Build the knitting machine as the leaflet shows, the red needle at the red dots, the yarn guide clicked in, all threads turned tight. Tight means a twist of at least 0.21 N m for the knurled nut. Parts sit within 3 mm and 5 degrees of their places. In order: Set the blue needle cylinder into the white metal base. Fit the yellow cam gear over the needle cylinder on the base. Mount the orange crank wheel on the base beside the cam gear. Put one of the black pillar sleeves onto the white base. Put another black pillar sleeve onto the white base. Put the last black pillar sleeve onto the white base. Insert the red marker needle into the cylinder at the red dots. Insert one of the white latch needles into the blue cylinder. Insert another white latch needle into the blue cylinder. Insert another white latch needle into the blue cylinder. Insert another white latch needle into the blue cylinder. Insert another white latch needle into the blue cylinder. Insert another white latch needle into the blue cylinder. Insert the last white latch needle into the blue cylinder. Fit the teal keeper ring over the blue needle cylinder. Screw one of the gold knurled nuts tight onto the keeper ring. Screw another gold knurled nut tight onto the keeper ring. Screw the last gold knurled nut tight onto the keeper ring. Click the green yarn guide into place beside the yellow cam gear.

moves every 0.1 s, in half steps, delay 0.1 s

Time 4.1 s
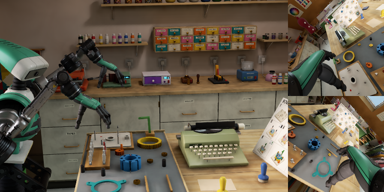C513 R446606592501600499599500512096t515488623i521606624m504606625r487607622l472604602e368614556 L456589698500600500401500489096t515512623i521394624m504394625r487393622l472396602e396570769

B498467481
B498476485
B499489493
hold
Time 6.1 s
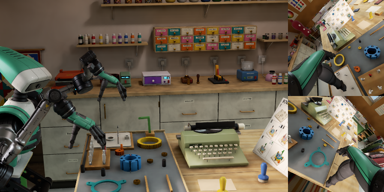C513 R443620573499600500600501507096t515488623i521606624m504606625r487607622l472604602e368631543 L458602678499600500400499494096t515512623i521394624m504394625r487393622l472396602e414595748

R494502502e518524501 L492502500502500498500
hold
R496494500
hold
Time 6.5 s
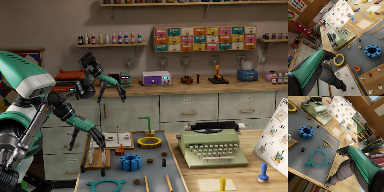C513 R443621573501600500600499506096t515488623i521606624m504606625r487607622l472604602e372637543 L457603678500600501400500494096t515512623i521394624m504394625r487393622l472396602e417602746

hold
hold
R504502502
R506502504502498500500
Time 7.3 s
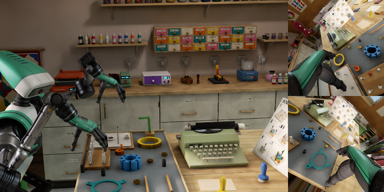C513 R446622575500600504600500510096t515488623i521606624m504606625r487607622l472604602e374638544 L457603678500600501400500494096t515512623i521394624m504394625r487393622l472396602e417602746

R533510533510488498500e526510509
R536508540510486498500e532508511 L500498500
R540508548510484500500e537504514
R544508556510484500500e541502516
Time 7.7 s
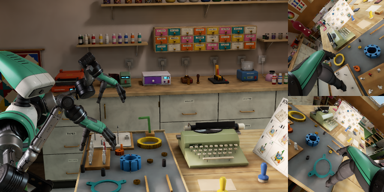C513 R452624582500600510598499518096t515488623i521606624m504606625r487607622l472604602e380639546 L457603678500600501400500494096t515512623i521394624m504394625r487393622l472396602e417602746

R545506564510482498500e543498518
R545504568508482498500e545494518
R543502572506482498500e547488520
R541500576502482498500e545482520
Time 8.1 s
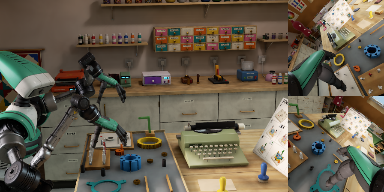C513 R461625595497599516595498531096t515488623i521606624m504606625r487607622l472604602e389639550 L457603678500600501400500494096t515512623i521394624m504394625r487393622l472396602e417602746

R539498578500482498500e545474522
R535498576498482498500e541470522
R533498572496484498500e537466520
R529498565496486496500e533464519
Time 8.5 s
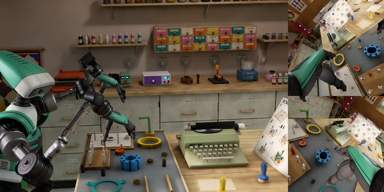C513 R470625612495599515590498544096t515488623i521606624m504606625r487607622l472604602e400633555 L457603678500600501400500494096t515512623i521394624m504394625r487393622l472396602e417602746

R525498559494488496500e527464517
R524498553492492496500e523460517
R520498545490494496500e521460517
R518498535490494496500e517464515
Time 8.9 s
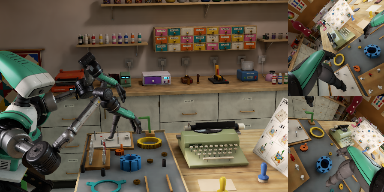C513 R476625626497600509585498552096t515488623i521606624m504606625r487607622l472604602e406625559 L457603678500600501400500494096t515512623i521394624m504394625r487393622l472396602e417602746

R515498527492496496500e513468513
R513498521492498496500e506468508
R509498516494498496500e506474508
R508498510496498498500e504482506
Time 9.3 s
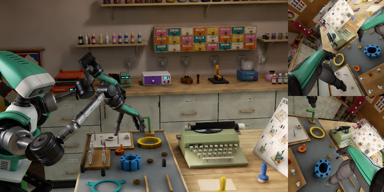C513 R480625631499600502584500554096t515488623i521606624m504606625r487607622l472604602e409617562 L458603678500600501400500494096t515512623i521394624m504394625r487393622l472396602e417602746

Re504492504
R504498502498500498500
hold
R498498500500500500500
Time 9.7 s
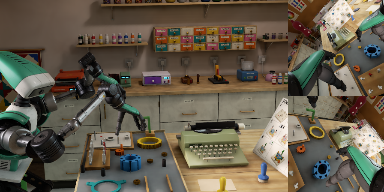C513 R481625632500600500583500555096t515488623i521606624m504606625r487607622l472604602e410615563 L458603678500600501400500494096t515512623i521394624m504394625r487393622l472396602e417602746

hold
hold
hold
R500506500500508500500 L495494518e491490518
R500516502500518500500 L490492540e478482545
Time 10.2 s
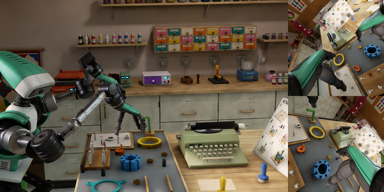C513 R481625632500600500583500555096t515488623i521606624m504606625r487607622l472604602e410615563 L457603678500600501400500494096t515512623i521394624m504394625r487393622l472396602e417602746

R500546504500532498500 L481500571e460484578
R502576504500544498500 L476510597498500500500e439484603
R502592504500552500500 L473516611e419486615
R500588504500550498500 L471516613e411494606
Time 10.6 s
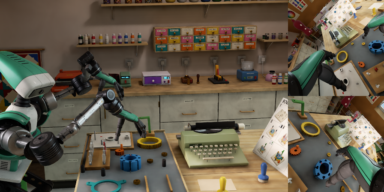C513 R481635632500600500594500535096t515488623i521606624m504606625r487607622l472604602e409617562 L454604692500600501400500494096t515512623i521394624m504394625r487393622l472396602e408599761

R500572502500534498500 L471520611e420518589
R502546500500518500500 L473518611e425532575
R500526500 L473518611e421542571
R498506502500502500500 L473516611e417540560
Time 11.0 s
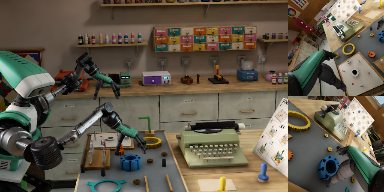C513 R481650633501600500600499509096t515488623i521606624m504606625r487607622l472604602e409621562 L448608716500600500400500494096t515512623i521394624m504394625r487393622l472396602e390602782

L473518613
L473520611
L473518611
L473518611
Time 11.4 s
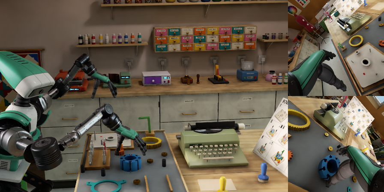C513 R481651633501600500600499508096t515488623i521606624m504606625r487607622l472604602e409622562 L443611737500600500400500494096t515512623i521394624m504394625r487393622l472396602e371611793

L473518611
R500500500 L471516611
L471518611
L473520603
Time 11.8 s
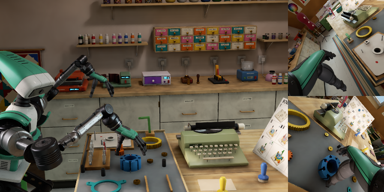C513 R481651633501600500600499509096t515488623i521606624m504606625r487607622l472604602e409622562 L437615761500600500400500494096t515512623i521394624m504394625r487393622l472396602e352617797

L481522577
L490524548
L495516520
hold
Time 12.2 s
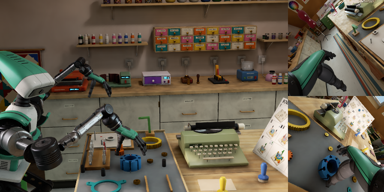C513 R481651633501600500600499509096t515488623i521606624m504606625r487607622l472604602e409622562 L432620780500600500400500494096t515512623i521394624m504394625r487393622l472396602e340620797

hold
hold
hold
hold
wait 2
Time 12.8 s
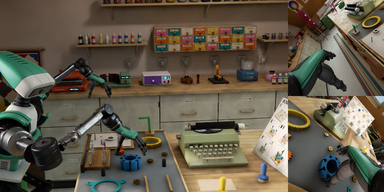C513 R481651633501600500600499509096t515488623i521606624m504606625r487607622l472604602e409622562 L432621782500600500400500494096t515512623i521394624m504394625r487393622l472396602e339620797

hold
R500516496 L500498500
R500532494
R500542496502500500500
R500538500
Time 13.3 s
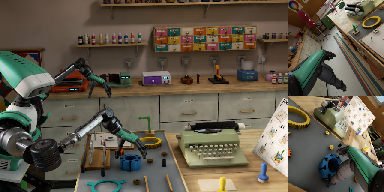C513 R481655632501600500600499509096t515488623i521606624m504606625r487607622l472604602e408623561 L432621782500600500400500494096t515512623i521394624m504394625r487393622l472396602e339620797

R500524500
L500500500
R498500500
Rt500503501i500498501m500497500r500497500l500498501
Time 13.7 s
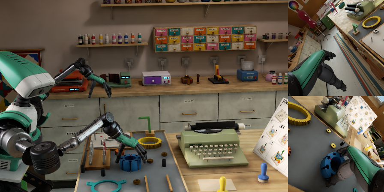C513 R482660632501600501600499509096t515488623i521606624m504606625r487607622l472604602e408625560 L432621782500600500400500494096t515512623i521394624m504394625r487393622l472396602e339620797

R500500500t500508501i500492501m500492500r500492500l500494503
Rt500512501i500494501m500488500r500488500l500492504
Rt500498499i500503499m500488500r500489500
Rt500510503i500495502m500500501r500498500l500498501
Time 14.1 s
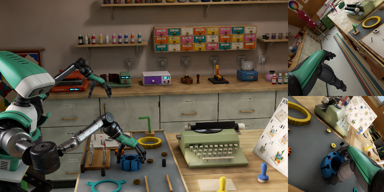C513 R481660632501600501600499509090t515494624i521601625m504598625r488596622l472597606e408625560 L432621782500600500400500494096t515512623i521394624m504394625r487393622l472396602e339620797

Rt500523504i499487503m500499501
Rt501536503i499482503m500497500
Rt501532502m500494500
Rm500492500
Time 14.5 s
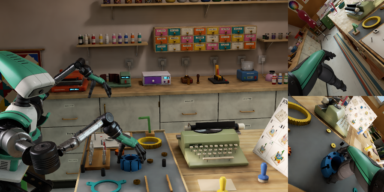C513 R481660632501600501600499509089t515497625i521601625m504600626r487596622l472597606e408625560 L432621782500600500400500494096t515512623i521394624m504394625r487393622l472396602e339620797

Rt501527501i499482503r500499500
Rm501491500
R500496500
R498478500
R498456504
R491440526500492500500
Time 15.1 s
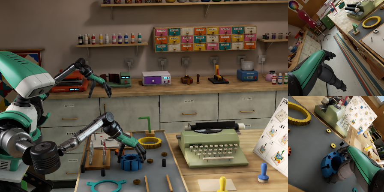C513 R481658632501600501600499509088t515497625i521601625m504600626r487596622l472597606e408625560 L432621782500600500400500494096t515512623i521394624m504394625r487393622l472396602e339620797

R480436553500484500500e523472523
R468450581498476500500
R463468600498468500500
R461478608500466500500
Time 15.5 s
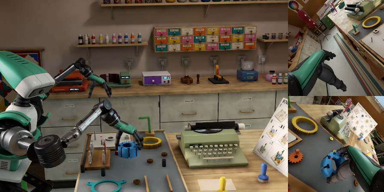C513 R478647643501600501598499519088t515497625i521601625m504600626r487596622l472597606e412620565 L432621782500600500400500494096t515512623i521394624m504394625r487393622l472396602e339620797

R461480606502466500500e538490554
R461478606500466500500e536484556
R461478606500468500500e535486564 L498498500498500500500
R461480606502468500500e533488568
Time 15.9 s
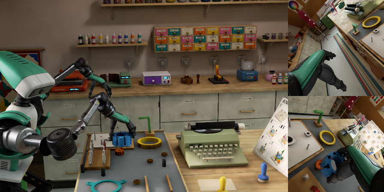C513 R469642666501600501590499543088t515497625i521601625m504600626r487596622l472597606e421618577 L432621782500600500400500494096t515512623i521394624m504394625r487393622l472396602e339620797

R459478606502466500500e529488569 L500500500
R459480606500466500500e527488575
R461480606500466500500e523488579
R461492604502466500500e519498579
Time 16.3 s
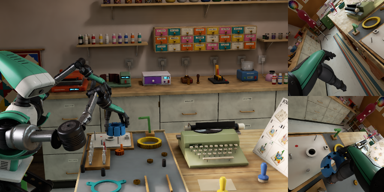C513 R461638689500600501576499564088t515497625i521601625m504600626r487596622l472597606e427615593 L432621782500600499400500494096t515512623i521394624m504394625r487393622l472396602e339620797

R466506597502466500500e513504571
R475536569502476500500e508516548
R484558541
R493562518
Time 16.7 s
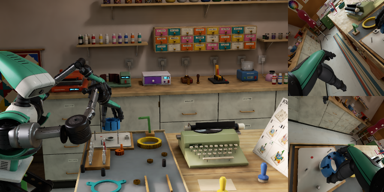C513 R453640709500600501560500580088t515497625i521601625m504600626r487596622l472597606e430615608 L432621782500600499400500494096t515512623i521394624m504394625r487393622l472396602e339620797

R498554504
R500532498
hold
hold
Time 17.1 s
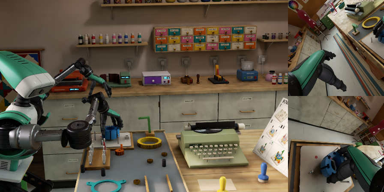C513 R452651712500600501559499580088t515497625i521601625m504600626r487596622l472597606e431621608 L432621782500600499400500494096t515512623i521394624m504394625r487393622l472396602e339620797

hold
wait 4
R498498498t500526502i499482503r500498500
R496502496500500498500
R496506496r500495501
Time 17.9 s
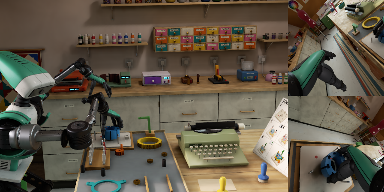C513 R452651712500600502559499580088t515497625i521601625m504600626r487596622l472597606e431621608 L432621782500600499400500494096t515512623i521394624m504394625r487393622l472396602e339620797

R498508498r500497501
R500510500
R500510500
R498510500
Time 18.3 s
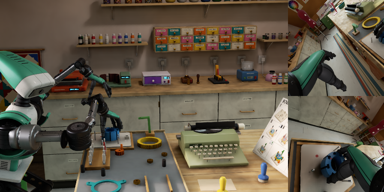C513 R452653711501600502559498580089t515496625i521601625m504600625r487595622l472597606e430622607 L432621782500600499400500494096t515512623i521394624m504394625r487393622l472396602e339620797

R498510500
R500508498
hold
hold
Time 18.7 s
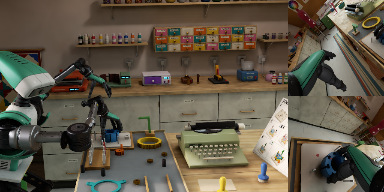C513 R452655711501600502559498580089t515497625i521601625m504600625r487595622l472597606e430623607 L432621782500600499400500494096t515512623i521394624m504394625r487393622l472396602e339620797

R500498500
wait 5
R498498498t501516502i499489502m500495500
Rt500503500i500498500m500499500r500499500
Rt500499500i500501500m500501500r500501500l500501500
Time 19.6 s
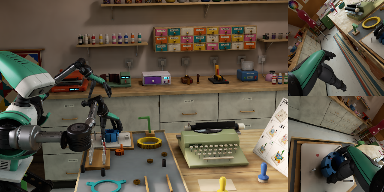C513 R452655711501600502559498580089t515496625i521601625m504600625r487595622l472597606e430623607 L432621782500600499400500494096t515512623i521394624m504394625r487393622l472396602e339620797

Rt499499500i500501500m500501500r500502500l500502499
Rt500499500i500501500m500502500r500503500l500502499
Rt500499500i500501500m500503500r500503500l500503499
Rt500498500i500501500m500503500r500503500
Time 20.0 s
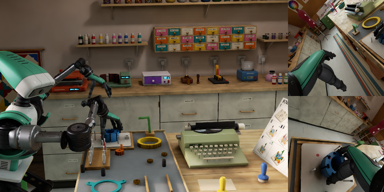C513 R452655711501600502559498580095t515493625i522605624m504602625r487598622l472599605e430623607 L432621782500600499400500494096t515512623i521394624m504394625r487393622l472396602e339620797

hold
hold
R500496500
R500484500i499498501
R500472498l500502499
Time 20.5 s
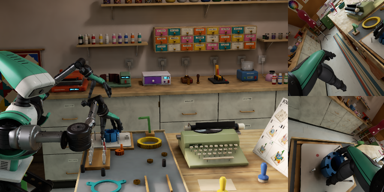C513 R452654711501600502559498580096t515491624i522606624m504605625r487600622l472599605e430623607 L432621782500600499400500494096t515512623i521394624m504394625r487393622l472396602e339620797

R500466498r500503500
R500466500t500498500r500505500l500503498
R498478502m500501500r501505499l500505497
Rt500498500l500504498
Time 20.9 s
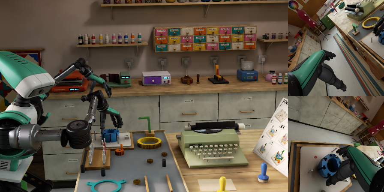C513 R452648711501600502560498580096t515491624i521604625m504605625r487603622l472601604e430620608 L432621782500600499400500494096t515512623i521394624m504394625r487393622l472396602e339620797

hold
hold
Ri500501500
Rt500497499i500505498m500502499
Rt500489495i500513493m500509495r500505498l500501499
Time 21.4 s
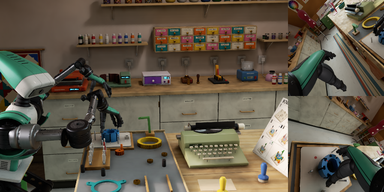C513 R452648711501600502559498580096t515489623i521605624m504606625r488606621l472604602e431620608 L432621782500600499400500494096t515512623i521394624m504394625r487393622l472396602e339620797

Rt500481489i500520487m500515491r500512494l499508495
Rt500480486i500520485m500516489r500520487l498514489
Rt500486489i500514488m500516488r500515489l499515487
Rt498493493i500507493r500509493l499513487
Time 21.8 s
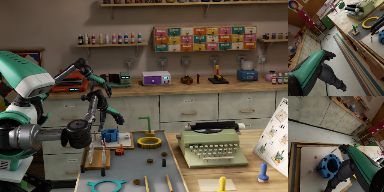C513 R452648711501600502559498580096t515468611i521625611m504622615r488622612l470615594e431620608 L432621782500600499400500494096t515512623i521394624m504394625r487393622l472396602e339620797

Rr500507494
Rt501499498r500505496
R502496498t502502502i500496503m500497503r500497503l501496504
R508480496t501504505i500495505m500495505
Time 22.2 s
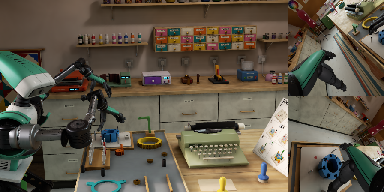C513 R452648711501600502559498580096t514464606i521630607m504630609r488630605l470624585e431620608 L432621782500600499400500494096t515512623i521394624m504394625r487393622l472396602e339620797

R522468495i500495504m500494504r500495504
R557482489t500504504i500496504m500496503
R591506480500500498500t500502501i500498501m500499501r500499501
R609520475502500498500t500507504i500495503m500497502e500512498
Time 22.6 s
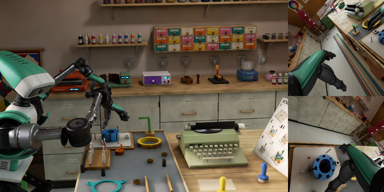C513 R461644709501600501559498580096t515469612i521624613m504624614r488625610l472617592e430618608 L432621782500600499400500494096t515512623i521394624m504394625r487393622l472396602e339620797

R613522475t500501501i500499501m500499500e500510506
R613524475502500498500t500506503i500495502m500497501e501510518
R611524477t500498499i500502499m500501500
R607526477502500498500
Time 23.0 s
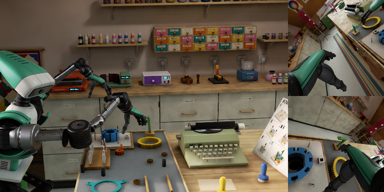C513 R485649704501600502559497581096t515474615i521619615m504622615r488624611l472617592e431621610 L432621782500600499400500494096t515512623i521394624m504394625r487393622l472396602e339620797

R599530478
R567538485
R530542495
R508528500
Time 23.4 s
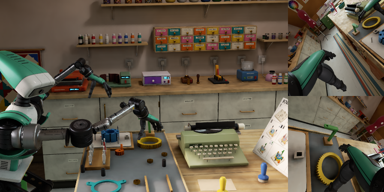C513 R502657700501600503559497581096t515471613i521623613m504623615r488624611l472617592e430623619 L432621782500600499400500494096t515512623i521394624m504394625r487393622l472396602e339620797

hold
hold
hold
hold
hold
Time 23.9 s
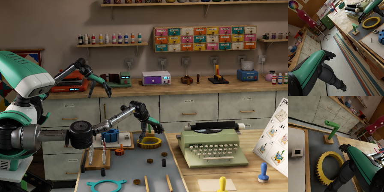C513 R503659700502600503559496580096t515471613i521623613m504623615r488624611l472617592e430625620 L432621782500600499400500494096t515512623i521394624m504394625r487393622l472396602e339620797

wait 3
R498510502
R498522502
R500528500
R500526500
R500516500
